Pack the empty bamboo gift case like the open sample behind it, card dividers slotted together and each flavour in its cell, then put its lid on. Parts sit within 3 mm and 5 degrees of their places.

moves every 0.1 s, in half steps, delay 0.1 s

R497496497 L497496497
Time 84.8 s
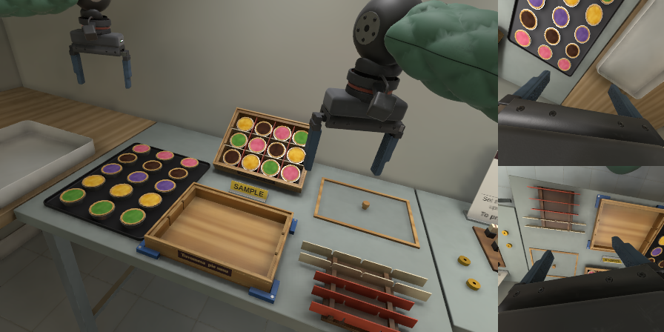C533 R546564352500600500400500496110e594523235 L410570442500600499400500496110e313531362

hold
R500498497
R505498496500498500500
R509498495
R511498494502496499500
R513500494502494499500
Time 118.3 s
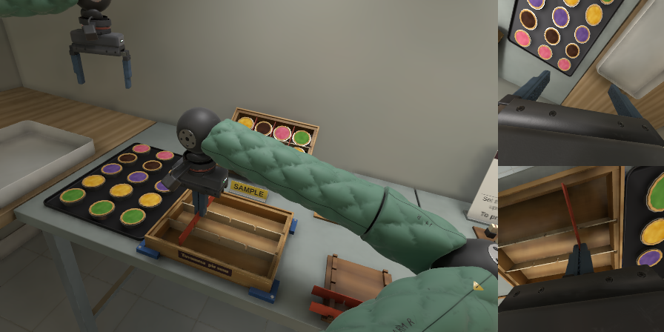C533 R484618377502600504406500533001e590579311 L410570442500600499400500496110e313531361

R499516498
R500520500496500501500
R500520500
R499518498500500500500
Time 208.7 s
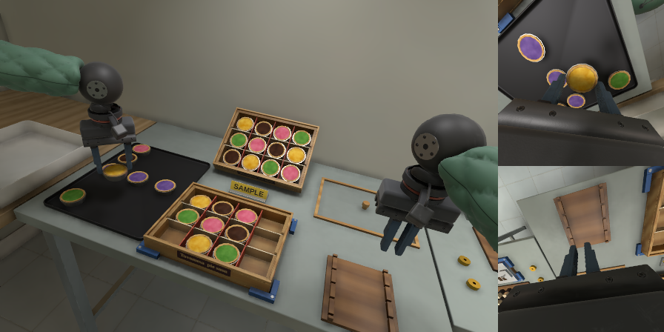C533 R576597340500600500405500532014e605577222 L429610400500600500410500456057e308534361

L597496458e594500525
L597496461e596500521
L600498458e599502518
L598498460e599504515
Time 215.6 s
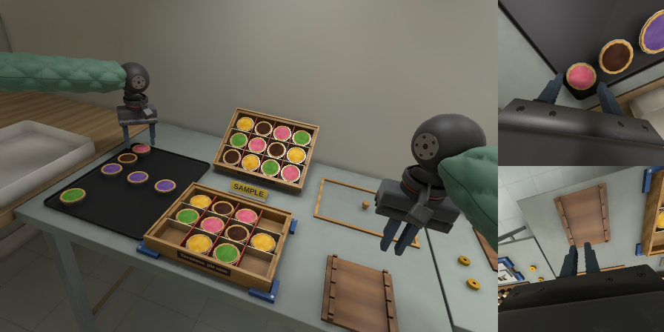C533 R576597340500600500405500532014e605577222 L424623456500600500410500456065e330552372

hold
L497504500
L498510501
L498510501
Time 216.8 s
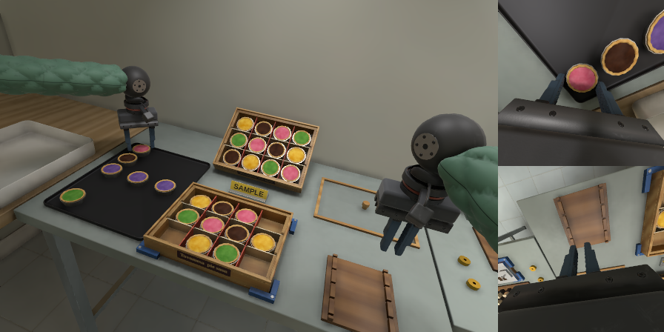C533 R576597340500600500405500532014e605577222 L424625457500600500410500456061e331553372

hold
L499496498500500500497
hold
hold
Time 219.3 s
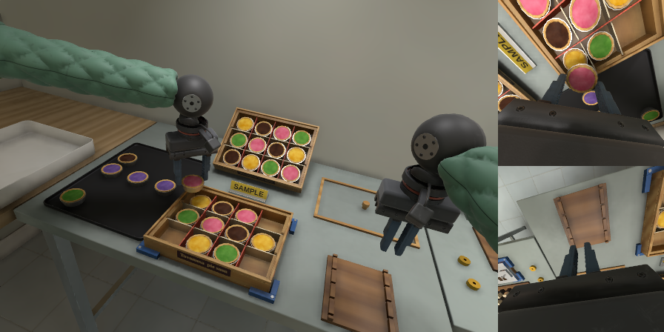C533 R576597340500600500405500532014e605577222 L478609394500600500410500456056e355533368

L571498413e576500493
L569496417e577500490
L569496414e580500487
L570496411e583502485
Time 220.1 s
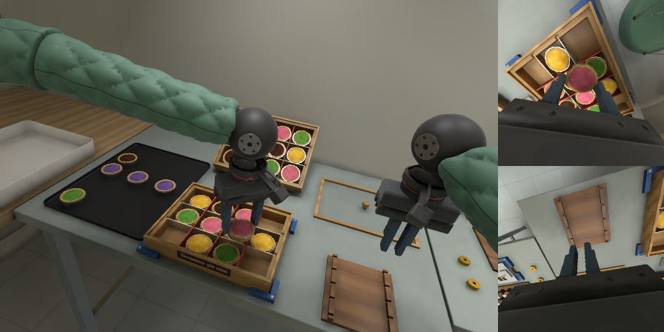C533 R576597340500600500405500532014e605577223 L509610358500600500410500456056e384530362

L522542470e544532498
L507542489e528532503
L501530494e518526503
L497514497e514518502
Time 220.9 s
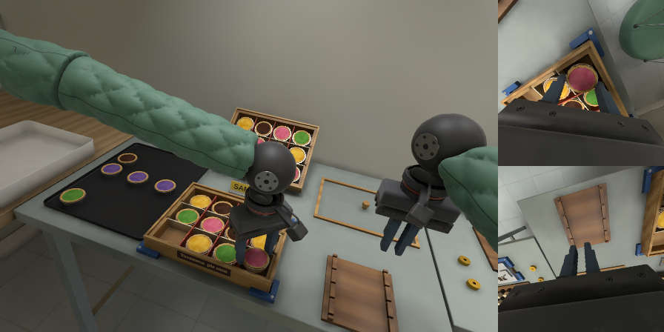C533 R576597340500600500405500532014e605577223 L515620350500600500410500456056e393534361

L497510500
L499506498
hold
hold
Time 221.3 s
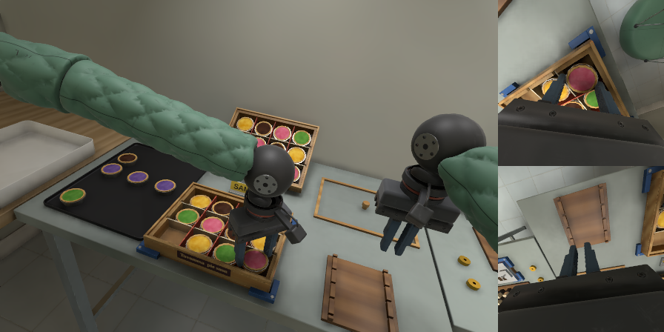C533 R576597340500600500405500532014e605577223 L515622350500600500410500456056e393535361

hold
L499496498500500500504
hold
hold
hold
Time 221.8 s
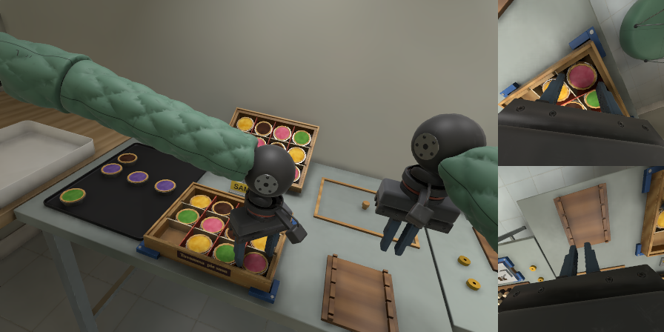C533 R576597340500600500405500532014e605577223 L515622350500600500410500456060e393535361

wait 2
L488474507500504500500
L477452519500508500500
L451454542500520500500
L429476562500532500504e438510522
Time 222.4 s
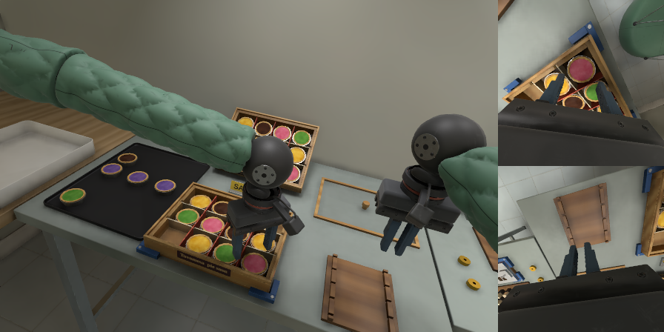C533 R576597340500600500405500532014e605577223 L513617352500600500409500459060e390533362

L419490575500538500500e428518525
L416496578500538500500e428524525
L419500575500538500500e431528522
L419498575501538502500
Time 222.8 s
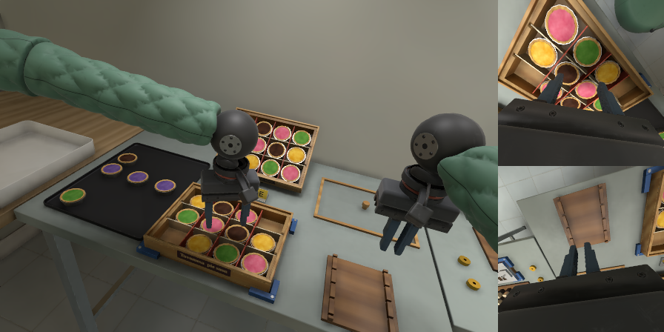C533 R576597340500600500405500532014e605577223 L497614367500600500401500484064e372535367

L418498573501538502500
L416498578500538500500
L418498576500538500500e436526510
L416496578501538502500e441520506
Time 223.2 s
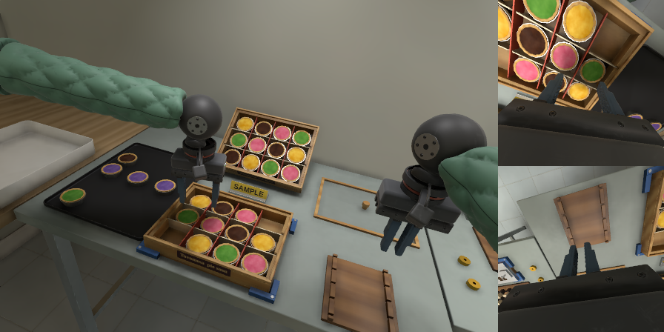C533 R576597340500600500405500532014e605577222 L480614384500600500401500512064e355540370

L416498575501538502500e443524505
L418498573500538500500e445528505
L418498576500540500500e446526503
L416496578503540500500
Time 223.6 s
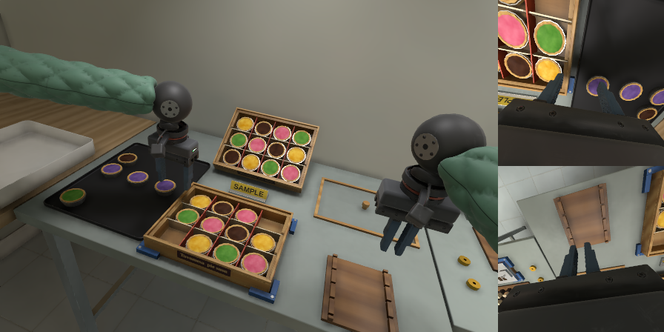C533 R576597340500600500405500532014e605577222 L462615400500600500408500540064e340544371

L418498576501538502500
L418498573501538502500
L418498576500538500500e463524499
L419498572500538500500e468520498
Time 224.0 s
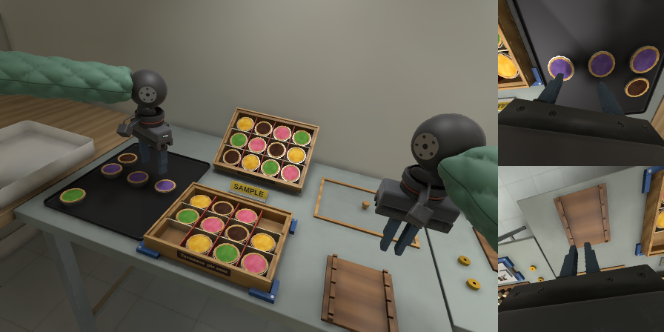C533 R576597340500600500405500532014e605577222 L444615418500600500424500565064e327549370

L419500575501538502500e470524498
L424506568503536500500e477526500
L437516556502530499500e484530503
L454524542500524500500e495528504
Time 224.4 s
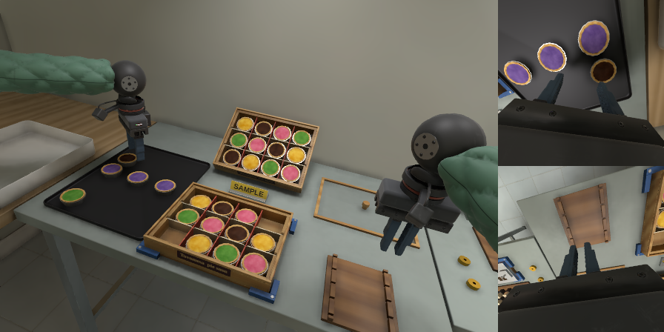C533 R576597340500600500405500532014e605577222 L428616433500600500445500583064e318552369

L473528524501516502500
L489524506501508502500
L497512500
L499502498
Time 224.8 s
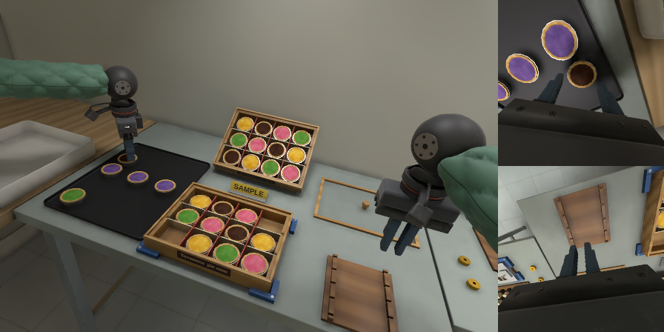C533 R576597340500600500405500532014e605577222 L421622440500600500456500590064e315557370

hold
hold
L499502498
L499508498
L499510498
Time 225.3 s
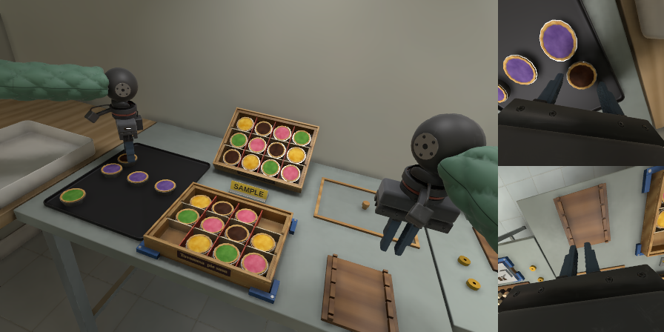C533 R576597340500600500405500532014e605577222 L421623440500600500456500590064e315557370

L497508497
L497504497
hold
L499496498500500500497
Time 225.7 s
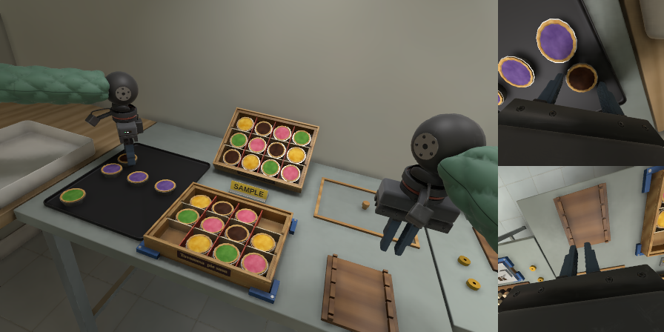C533 R576597340500600500405500532014e605577222 L421625440500600500456500590064e315558370

hold
hold
hold
L497498497500500500497
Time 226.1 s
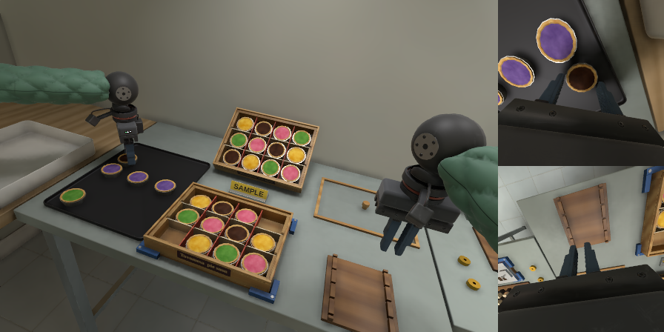C533 R576597340500600500405500532014e605577222 L421625440500600500456500590061e316558370

hold
L499498498502500499497
hold
hold
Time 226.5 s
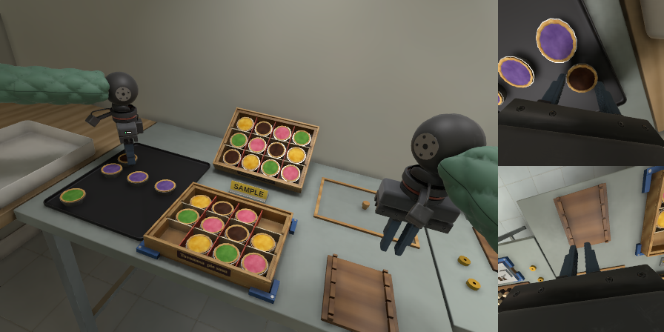C533 R576597340500600500405500532014e605577222 L421625440500600501456499590056e315558370

hold
L497472497
L501444494
L512424477e517466499
L526424456e519462498
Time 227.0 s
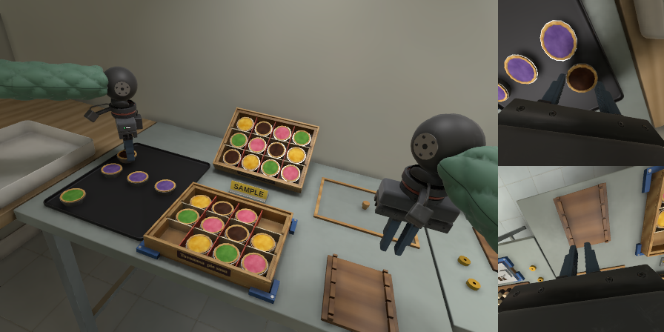C533 R576597340500600500405500532014e605577222 L421620440500600501456499590056e315556369

L543446432e524472501
L556478417e527488504
L560496408e531494506
L558498410497500500500e533494507
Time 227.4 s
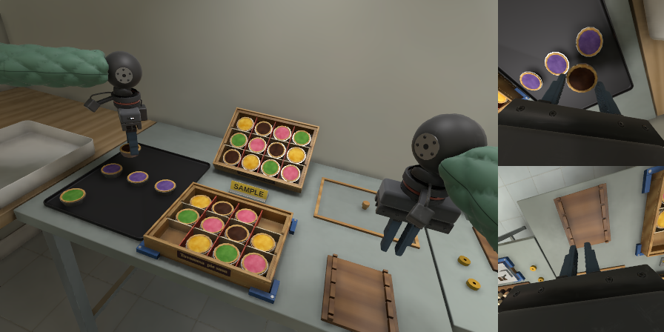C533 R576597340500600500405500532014e605577222 L430609426500600501456499590056e317549368

L560496408e536494507
L560496406e542494507
L560496406e545494508
L560496406e547496508
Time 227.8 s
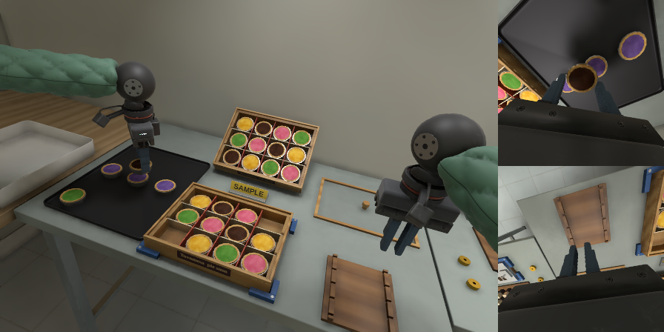C533 R576597340500600500405500532014e605577222 L443609407500600500456500590056e323546369

L560498408e553498509
L560498408e555498507
L561496407499502498500e562496507
L560498408e563494506
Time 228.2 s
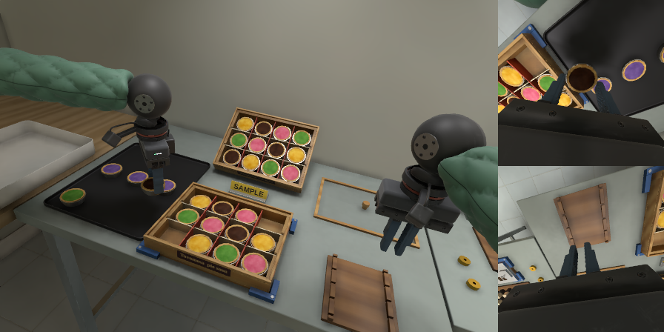C533 R576597340500600500405500532014e605577222 L457609387500600500456500590056e332544370

L557502411e565496504
L553510419500500500500e565502504
L535528444e549516507
L519542469e533530509
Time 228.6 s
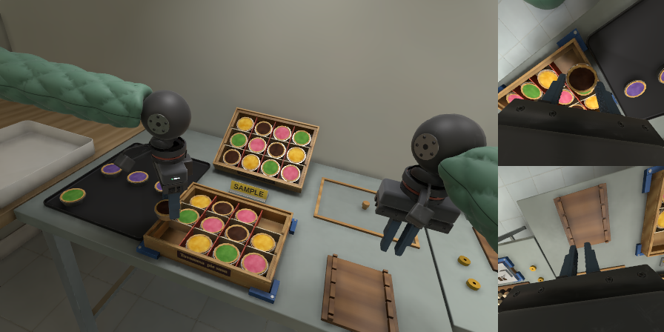C533 R576597340500600500405500532014e605577222 L470611369500600500457500590056e344541370

L506542488e517532509
L499532496e512522506
hold
L497502497
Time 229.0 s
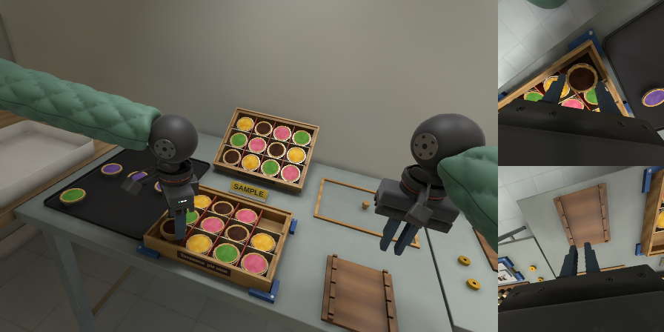C533 R576597340500600500405500532014e605577223 L472619365500600500457500590056e347545372

hold
hold
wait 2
L499496498
hold
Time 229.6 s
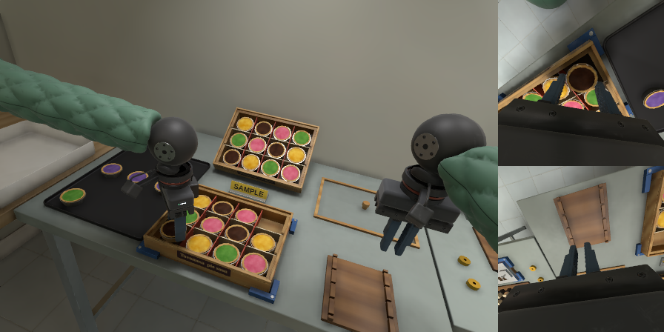C533 R576597340500600500405500532014e605577222 L472620365500600500457500590056e347545372

hold
L497504497
L497510497
hold
hold
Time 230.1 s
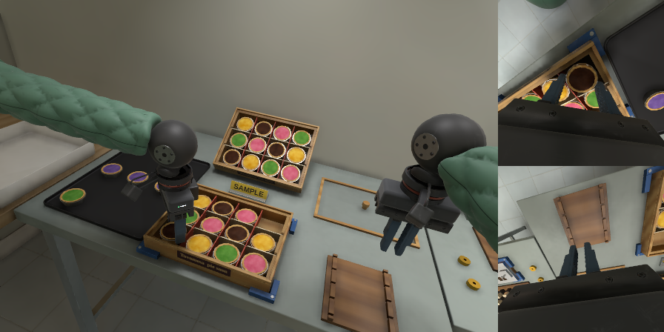C533 R576597340500600500405500532014e605577223 L472622365500600500457500590056e348546372

hold
L499498498500500500504
hold
hold
hold
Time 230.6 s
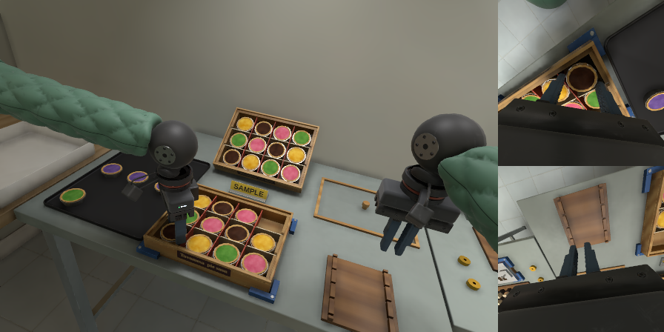C533 R576597340500600500405500532014e605577222 L472622365500600500457500590060e348547372

hold
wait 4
L488474502
L474452506
L444456517
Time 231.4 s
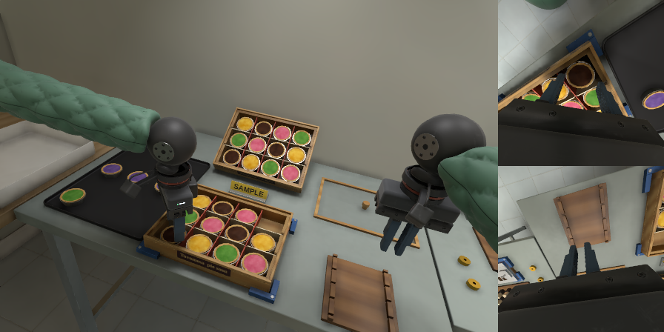C533 R576597340500600500405500532014e605577223 L471619366500600500457500590060e347546372

L416474526500500500504e425496493
L398488536e410500490
L398496533e412506489
L398500533e412512486
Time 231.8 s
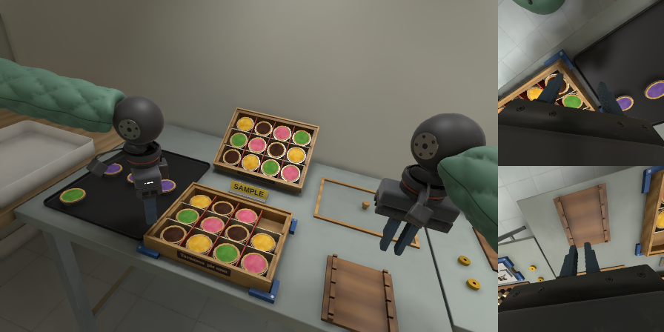C533 R575597340500600500405500532014e605577223 L453614372500600500457500590064e330543370

L399498534e412514483
L398498533e411514479
L398498533e417514477
L398500533e416512472
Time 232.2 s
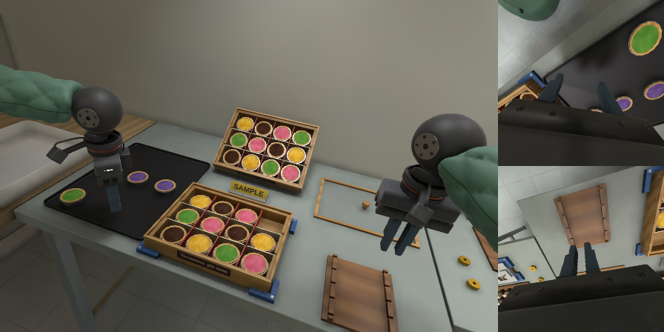C533 R576597340500600500405500532014e605577222 L432614379500600500457500590064e309545365

L398500536e419512470
L401502533
L410506528
L431518522
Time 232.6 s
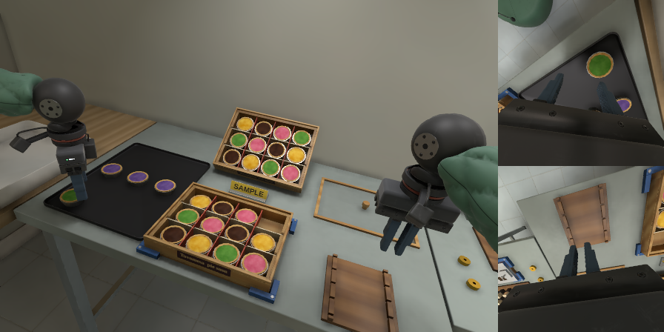C533 R576597340500600500405500532014e605577222 L411615387500600500457500590064e290547358

L447528517
L471530508e483516495
L487522503
L497510500
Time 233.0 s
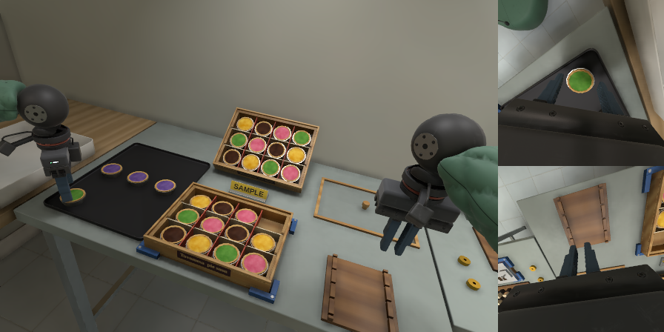C533 R576597340500600500405500532014e605577222 L401621390500600500457500590064e281552354

L499502498
L499498498502498499500
hold
L497496497500500500500
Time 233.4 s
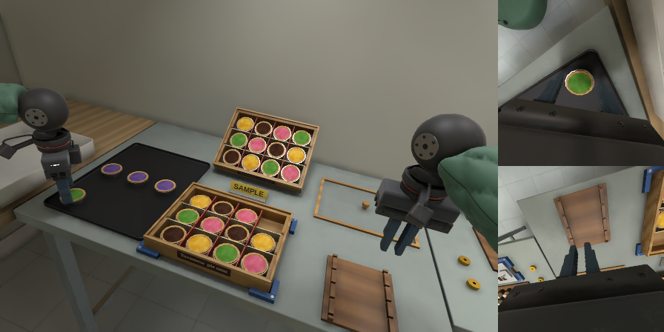C533 R576597340500600500405500532014e605577222 L401622390500600500456500590064e281552354

L499498498
L500504497
L500508497
L499510498
L497508500
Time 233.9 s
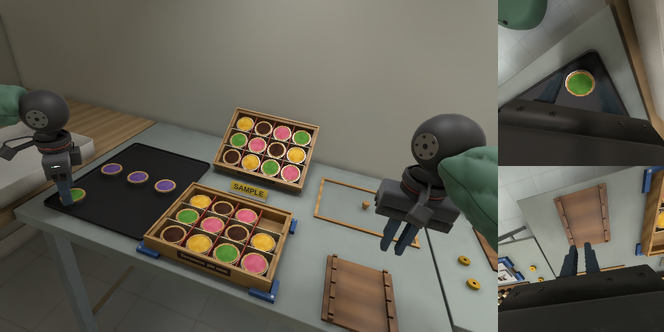C533 R576597340500600500405500532014e605577222 L401624390500600500456500590064e281553354

L499504498
hold
L499498498500500500497
hold
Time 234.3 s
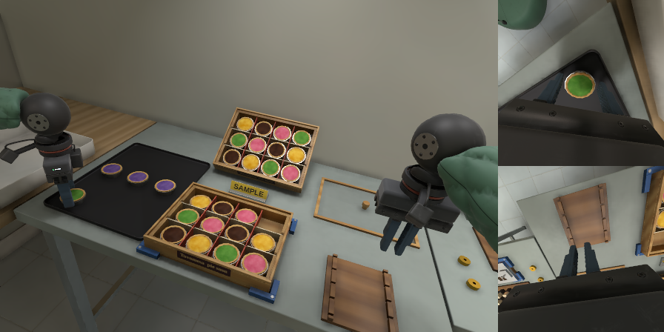C533 R576597340500600500405500532014e605577222 L401625390500600500456500590064e281554354

L497498497500500500497
hold
L499496498500500500497
hold
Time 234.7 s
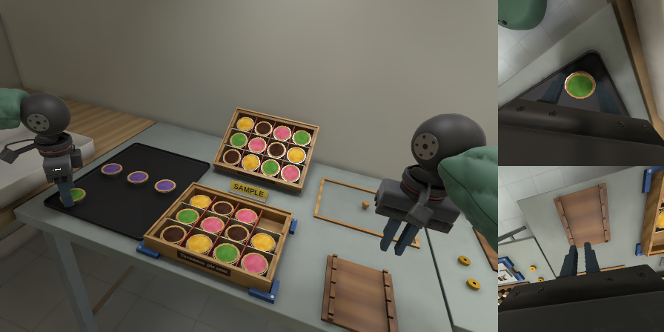C533 R576597340500600500405500532014e605577222 L401625390500600500456500590058e281554354

hold
hold
L499474498
L503448497
